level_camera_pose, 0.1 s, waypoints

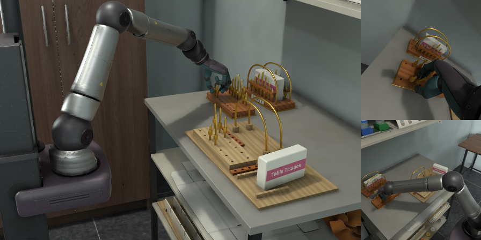R 137 609 1655, 5 100 2, 98 -6 16, 20, tips 15 29 125, 24 64 125, 6 65 125, -10 42 64, -21 39 58. Base. Camera 668, 0 41 91, 100 0 0
R534652664505600502598494516020t500500500i500500500m500500500r500500500l500500500 B500500500

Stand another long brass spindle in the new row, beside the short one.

R534645663505600502598494516021m500501500r500499501l500500502
